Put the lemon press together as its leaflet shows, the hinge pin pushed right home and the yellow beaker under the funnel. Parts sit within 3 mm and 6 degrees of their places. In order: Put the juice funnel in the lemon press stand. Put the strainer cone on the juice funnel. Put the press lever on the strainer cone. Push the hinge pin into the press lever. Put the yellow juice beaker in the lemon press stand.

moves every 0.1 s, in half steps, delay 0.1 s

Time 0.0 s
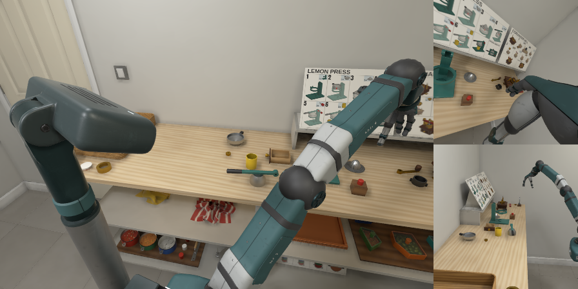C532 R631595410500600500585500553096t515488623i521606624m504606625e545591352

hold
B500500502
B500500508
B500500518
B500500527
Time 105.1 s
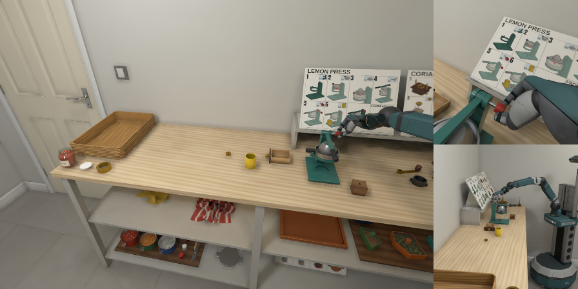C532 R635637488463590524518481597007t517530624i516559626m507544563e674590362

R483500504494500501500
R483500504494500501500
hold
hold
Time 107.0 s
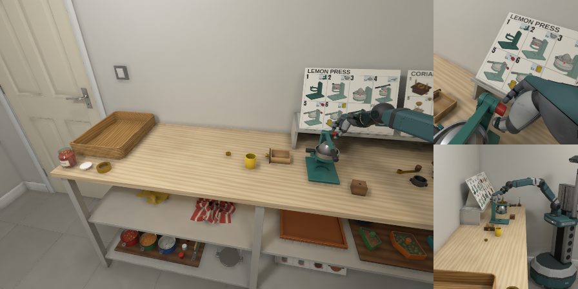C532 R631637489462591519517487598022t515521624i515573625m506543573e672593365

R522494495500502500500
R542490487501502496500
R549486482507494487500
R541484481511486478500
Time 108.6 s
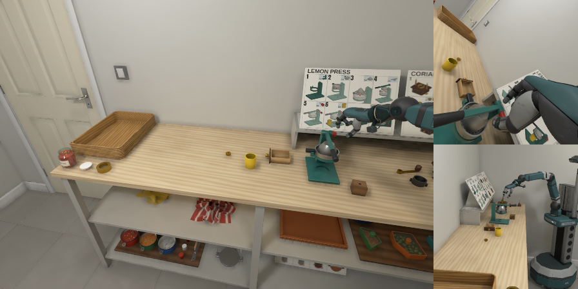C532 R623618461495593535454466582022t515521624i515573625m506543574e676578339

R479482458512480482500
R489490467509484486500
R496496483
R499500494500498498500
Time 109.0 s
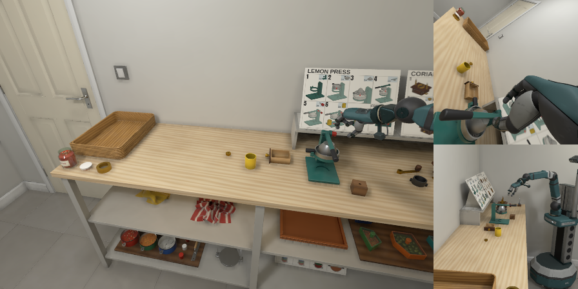C532 R619613452501590544437467570022t515521624i515573625m506543574e677576331

R498500500
R500498500500500500500
R500500500 B500500501
B500500511
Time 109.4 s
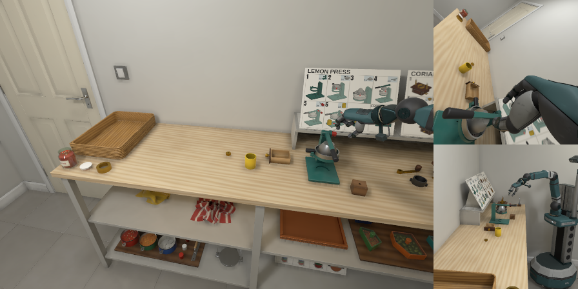C532 R619613452502590544436467570022t515521624i515573625m506543574e677576331

B500500528
R498500500 B500500542
R498500500 B500500544
B500500533
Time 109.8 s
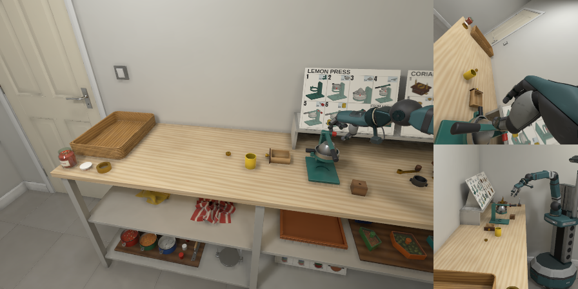C532 R608613446499590544431467565022t515521624i515573625m506543574e675576330

B502500515
R502498500 B511500502
R502500502 B526500498
B537500499
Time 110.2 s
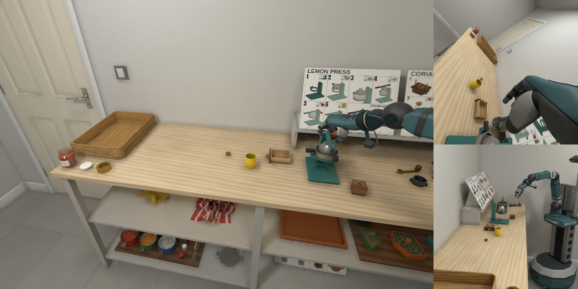C532 R599613441496590544428467561022t515521624i515573625m506543574e673576330

B537500499
B527500499
B511500502
B502500513
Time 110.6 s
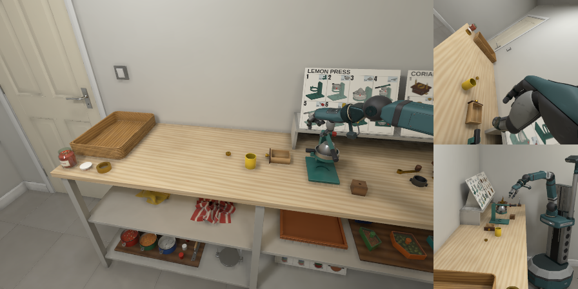C532 R593614456496590544428467561022t515521624i515573625m506543574e667576344

B499500526
R498500500 B500500531
B500500523
R502500500
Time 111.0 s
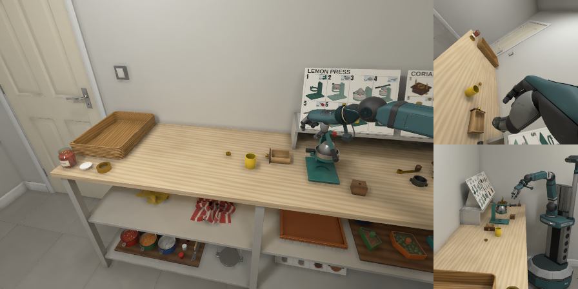C532 R586613452494590544425467557022t515521624i515573625m506543574e665576343

hold
hold
hold
hold
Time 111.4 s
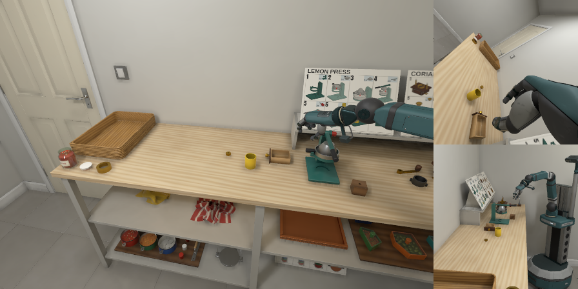C532 R582613449493590544423467555022t515521624i515573625m506543574e665576343

Rt500496501i500504502m500500505
Rt500486502i501512502m499504521
Rt500475500i503525500m498525542
Rt500472498i503527498m499549544
Rt500479497m499558529
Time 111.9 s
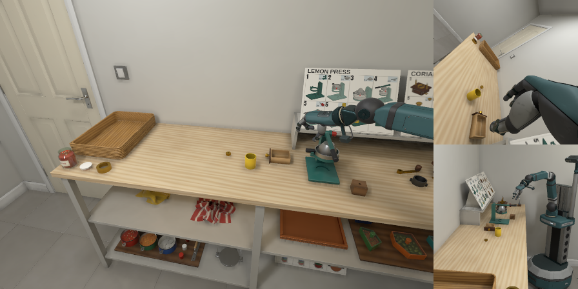C532 R583613449493590544423467555034t515513626i516581627m505544587e665576343

Ri503510498
Rm500521501
Ri502501500
hold
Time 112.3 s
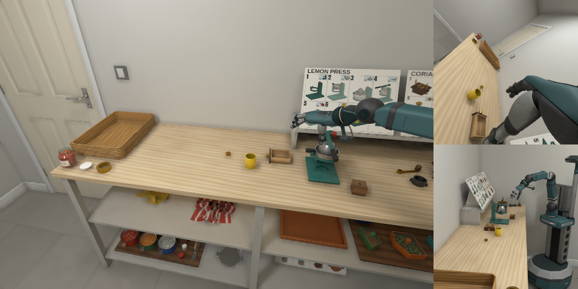C532 R583613449493590544423467555096t515489623i520606624m504602626e665576343

R498502502t500509501i500495501m500494499
R484512517505494495500i500488501m500488500
R466524533513488489500t500508501i500488501m500488500
R449540552518484484500t500506500i500495500m500494500
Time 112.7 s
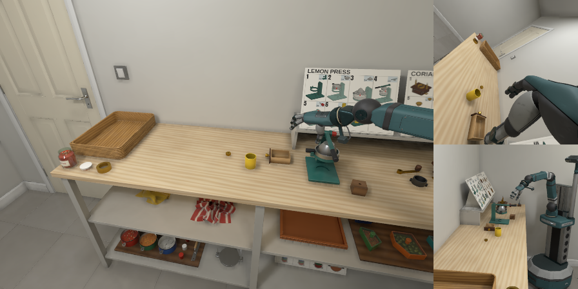C532 R581614450493589545422467554090t515495624i521600625m504600625e663576344

R441548560522480483500t500502500m500499500
R432554563525480481500t500510501i500495501m500498500
R429554562525480481500t500501500i501500500m500499500
R427556561525480481500t500509501i500495501m500496500
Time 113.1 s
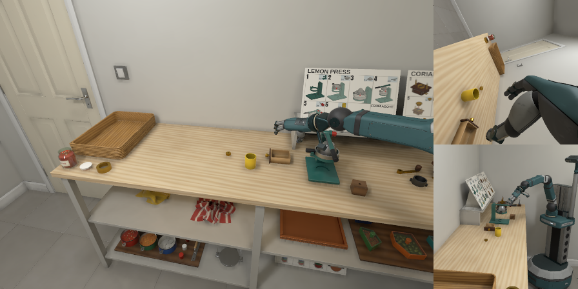C532 R567625465498581559411472535075t515503625i521592626m504594625e653582356

R427560559525480481500t500498499i500501499m500499500
R426564557527480480500t500505500i500498500m500498500
R428566553529480480500t500496499i500502499m500501500
R434572548529480482500i500501500
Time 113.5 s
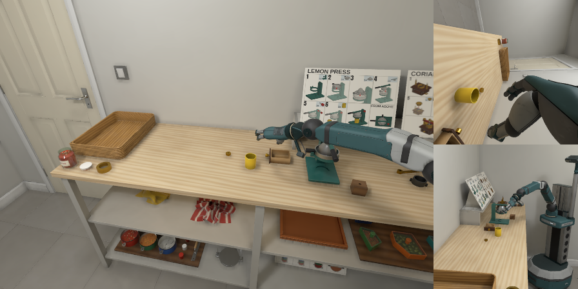C532 R554636476500571571404480519072t515505625i521591626m504592625e640595369

R439578544527482481500
R449584534527482481500
R461586526524484483500
R474568517520488486500
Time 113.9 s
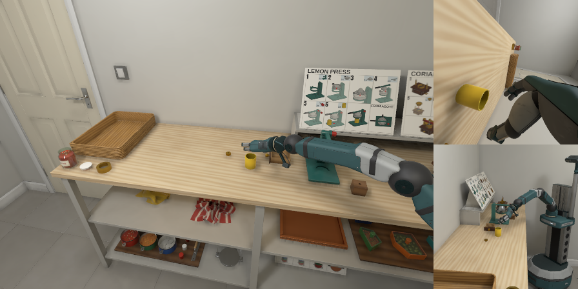C532 R540654487498554584400494502075t515502624i521592626m504592625e630611379

R483546511514492491500
R491522504
R498508500
hold
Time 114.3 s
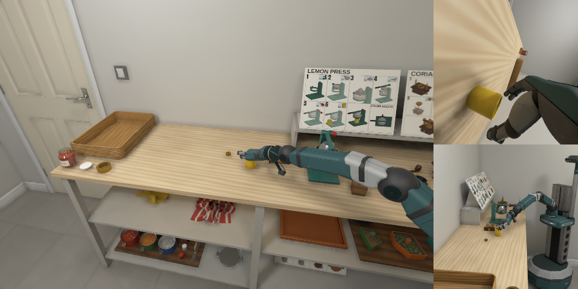C532 R537663489497547588400500496075t515502624i521592626m504592625e626619382

hold
hold
R498514500
R496530499
R498538500
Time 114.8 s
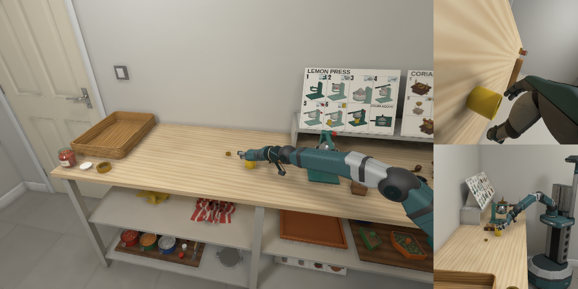C532 R537663489497547588400500496076t515502624i521592626m504592625e626619382

R500536500
R500532498
R500528500
R500514500
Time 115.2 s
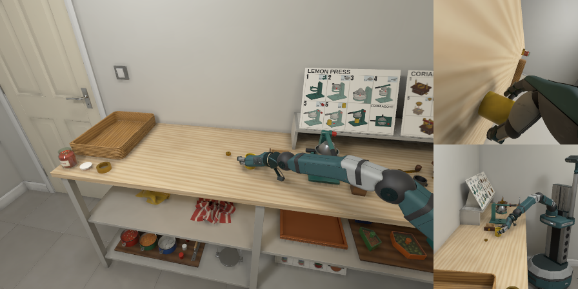C532 R536671489497547588400500496076t515502624i521592626m504592625e625621383

R500504500
hold
Rt500507500i500496500m500495500
hold
Ri500496500m500495500
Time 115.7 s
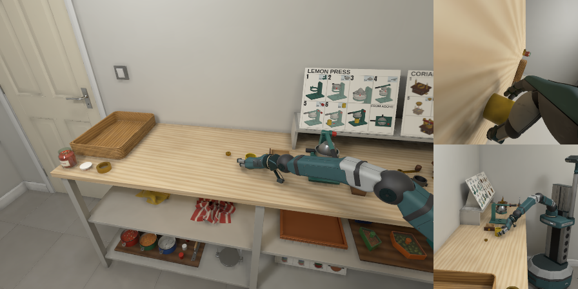C532 R536673489497547588400500496074t515503624i521591626m504592625e625622383

Rt500506500i500496500m500495500
Rt500505500i500496500m500495500
Rt500505500i500496500m500495500
Rt500504500i500496500m500495500
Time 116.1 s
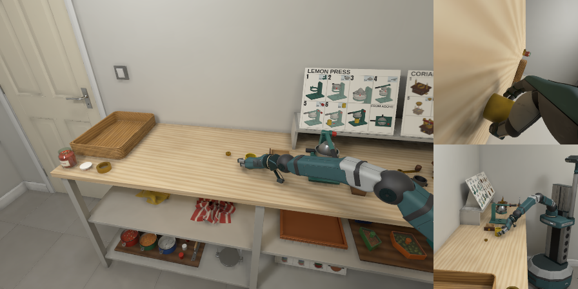C532 R536673489497547588400500496060t515511624i521586626m504585625e625622383

Rt500504500i500496500m500495500
Rt500504500i500495500m500495500
Rt500504500i500495500m500495500
Rt500499500i500495500m500501500
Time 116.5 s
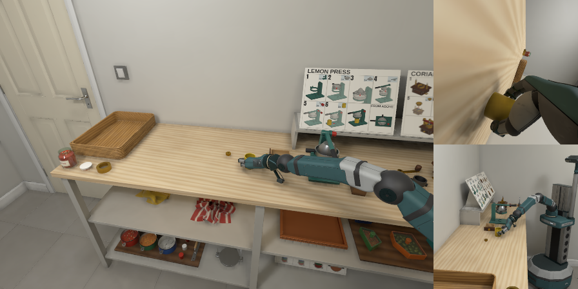C532 R536673489497547588400500496052t515514624i521582626m504580625e625622383

Rt500510499i500494499m500497499
Rt501522496i500488498m500494498
Rt502532492i500482496m500490497
R500492500t503530493m500490498
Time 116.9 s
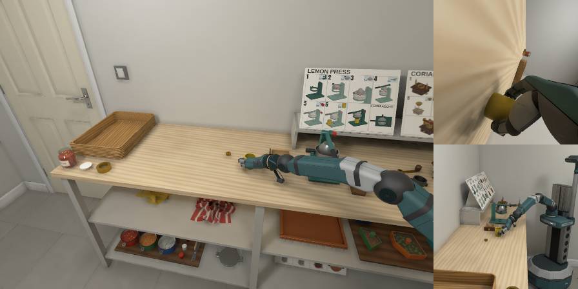C532 R536673489497547588400500496048t515516624i521579625m504578625e625622383

R500480500t503530492i499480496m500488497
R500474498m500488498
R502476498
R500484500
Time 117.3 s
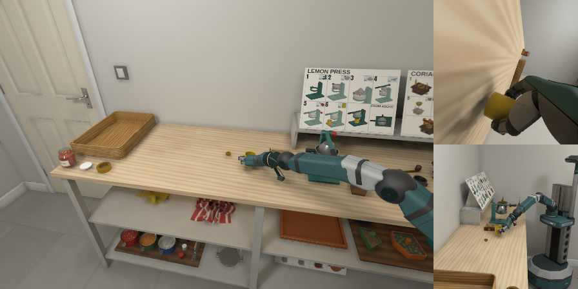C532 R536670489497547588400500496046t515517624i521579625m504578625e625621382

R500492500
hold
hold
hold
R520496484500500498500
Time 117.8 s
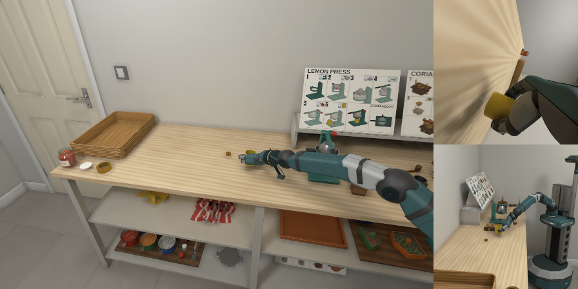C532 R536668489497547588400500496046t516517624i521579625m504578625e625620382

R541490464
R559480446500500498500
R572482434
R581484430498502498500
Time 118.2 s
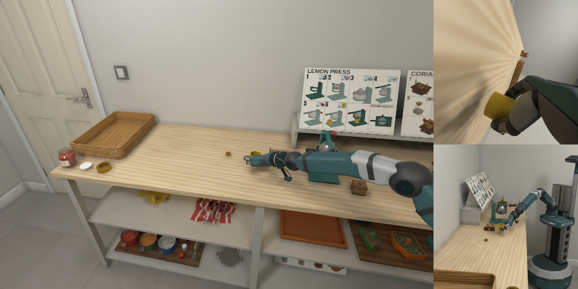C532 R544666482497547588400501496046t516517624i521579625m504578625e630608377

R585484431499502496500
R588490436t501530492
R592494439498504498500
R595498442498506500500
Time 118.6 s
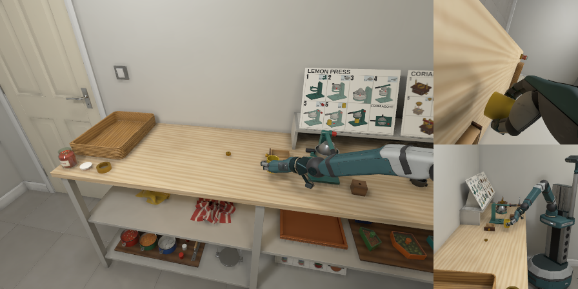C532 R561663467498546589400502497046t516517624i521579625m504578625e642591365

R597502444500506500500
R598508448500508500500
R599510451500508500500
R600512455500510500500
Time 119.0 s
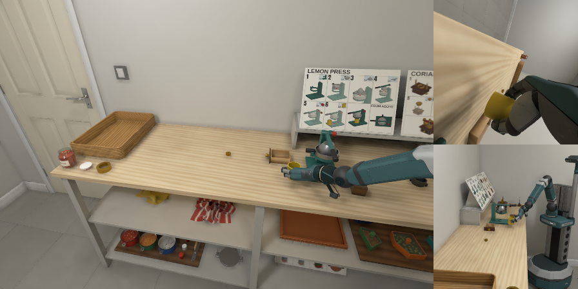C532 R581663454502546589400502501046t515517624i521579625m504578625e654582355

R602512459500512500500
R600512467498512500500
R593512480498514500500
R569508503496514499500
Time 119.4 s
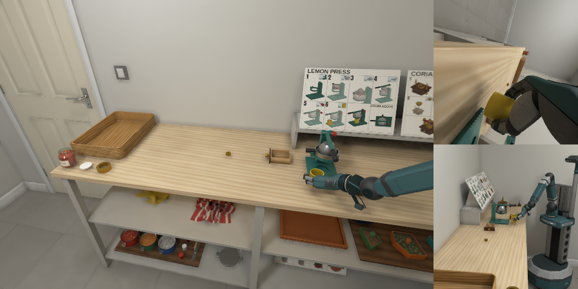C532 R600665445507546589400501507046t515517624i521579625m504578625e663577345

R542504522494510499500
R520502521
R508500510498502500500
hold
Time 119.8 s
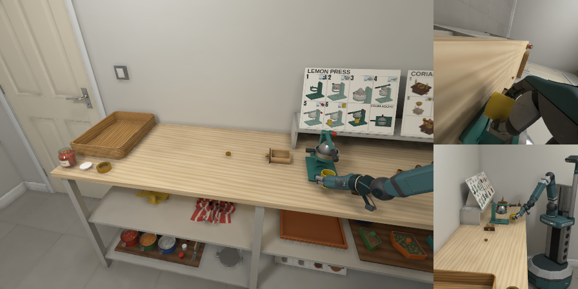C532 R612667446515548586401502515046t515517624i521579625m504578625e666576344

hold
hold
R502500500500500500500
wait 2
R501502513498502500500
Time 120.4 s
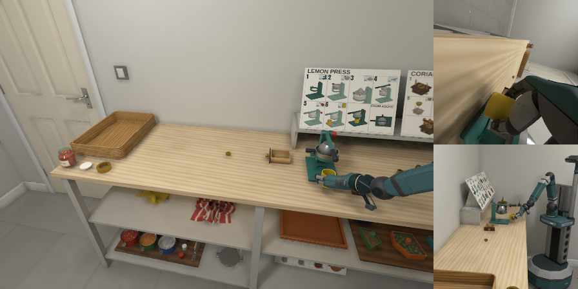C532 R613667447515549586401502516046t515517624i521579625m504578625e666576344

R504504526496504499500
R508506539498506500500
R512504548500506500500
R512504554500508500500
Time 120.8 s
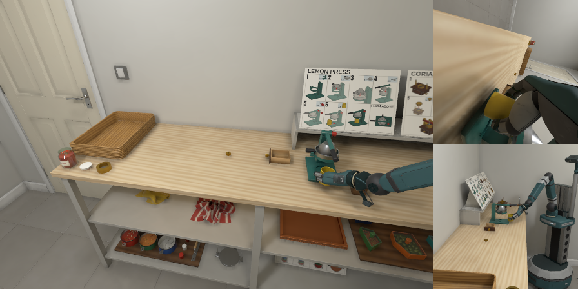C532 R614668453518550585402503519046t515517624i521579625m504578625e665577348

R512504554500506500500
R511502550500506500500
R510502545500506500500
R511502543500506500500
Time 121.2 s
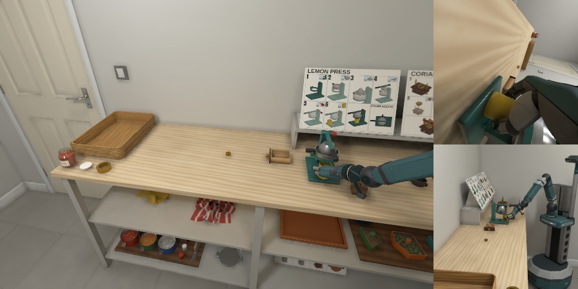C532 R616669464522550584403503524046t515517624i521579625m504578625e663580355

R511502541
R507506532500504500500
R505508522
hold
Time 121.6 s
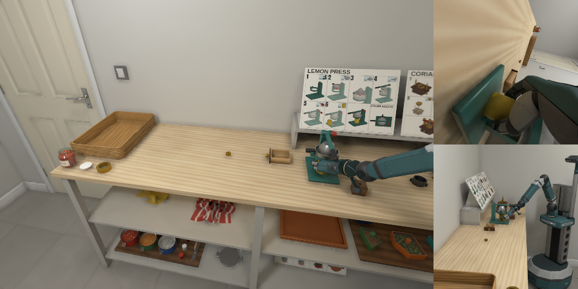C532 R618669471525550583404503527046t514517624i520579625m504578625e661582360

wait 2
Rt501523495i500485498m501491498
Rt500508499i500495499m500497499
Rt500499500i500501500m500501500
Rt500497500i500503500m500503500
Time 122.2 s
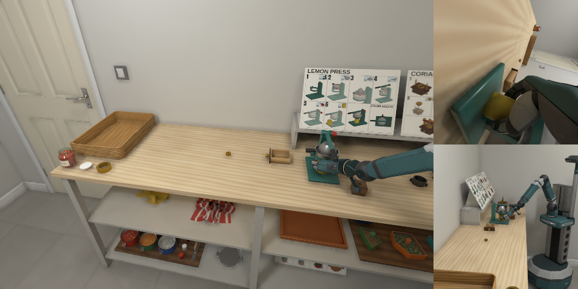C532 R618669472525550583404503527047t514516624i520579625m504578625e661582361

Rt500496500i500505500m500505500
Rt501488500i501512500m500512500
Rt501490500i501509500m500508500
Rt501494500i501503500
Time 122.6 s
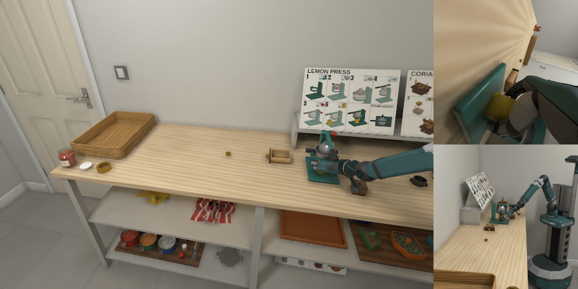C532 R618670472525550583404503528055t514513624i520583625m504582625e661583361

hold
R500500500
hold
hold
R495500478500498500500
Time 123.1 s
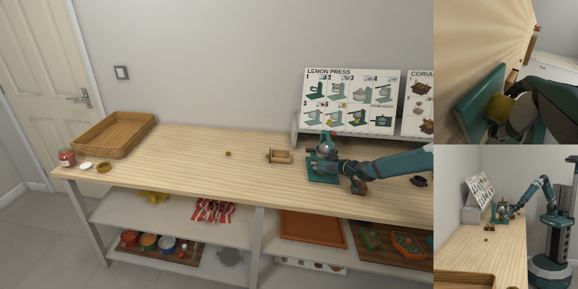C532 R618670472525550583404503528069t515505624i521588625m504589625e661583361

R487500456500494500500
R484498445502492500500
R483500441500492500500
R481500432500490500500
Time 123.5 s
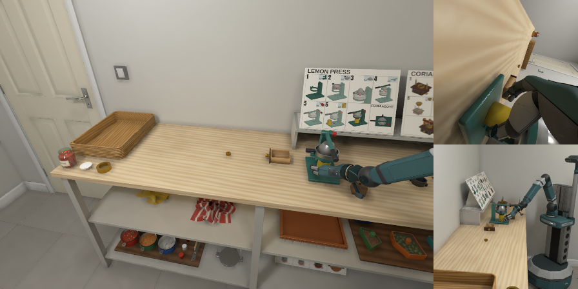C532 R616670463522549584403503523069t515505624i521588625m504589625e662581357

R477500423500488500500
R475500419500488500500
R477500423498488500500
R479500438498490500500
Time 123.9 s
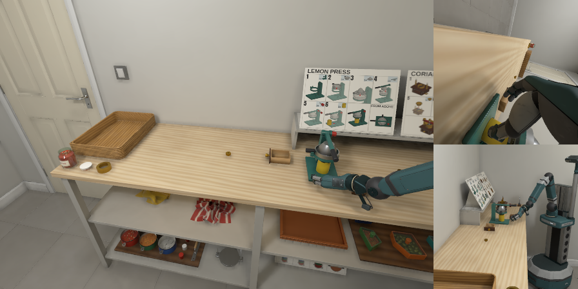C532 R611670447515549586401503515069t515505624i521588625m504589625e664577348

R485502456500492500500
R491502477
R495500493
hold
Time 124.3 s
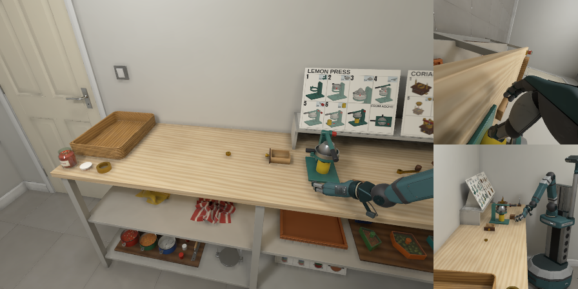C532 R608670439511549586401503510069t515505624i521588625m504589625e666576343

hold
hold
hold
hold
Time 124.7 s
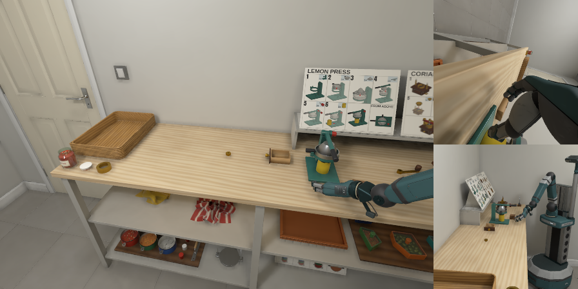C532 R608670439511549586401503510069t515505624i521588625m504589625e666576343

hold
hold
hold
hold
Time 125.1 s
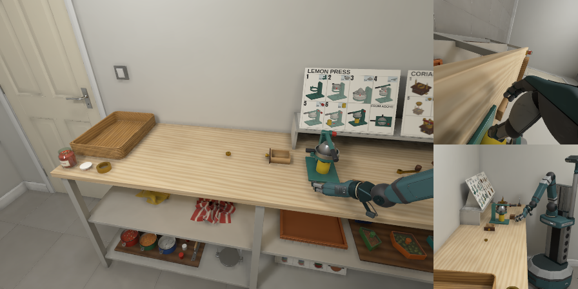C532 R608670439511550586401503510069t515505624i521588625m504589625e666576343

done
